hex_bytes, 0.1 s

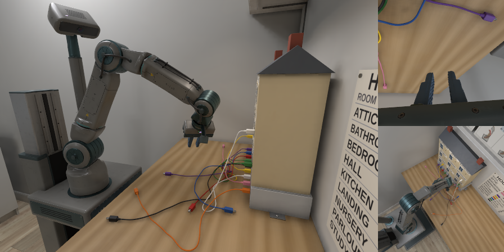R 14 275 724, -19 82 54, -97 -9 -21, 23. Base. Camera 1268, 0 26 96, 100 2 0

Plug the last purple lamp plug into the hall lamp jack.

83087D80272D80C6EACB0800800800
